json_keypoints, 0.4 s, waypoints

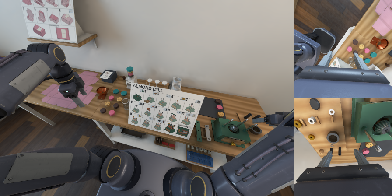R 462 -571 135, 42 0 -91, 1 100 0, 72. L 272 408 281, 0 -1 -100, 87 50 -1, 70. Base. Camera 47 19 658, 63 16 -76, 24 -97 0
{"right": {"points": [411.5, -570.3, 243.6, 461.5, -616.6, 134.7, 462.4, -524.8, 134.7]}, "left": {"points": [272.5, 409.2, 400.8, 311.1, 430.1, 280.4, 233.3, 385.7, 281.1]}, "base": [0.0, 0.0, 0.000]}

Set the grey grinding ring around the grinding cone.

{"right": {"points": [426.0, -615.9, 179.6, 476.1, -662.5, 70.8, 477.1, -570.7, 70.7]}, "left": {"points": [272.6, 408.6, 400.9, 311.2, 429.6, 280.6, 233.4, 385.2, 281.3]}}
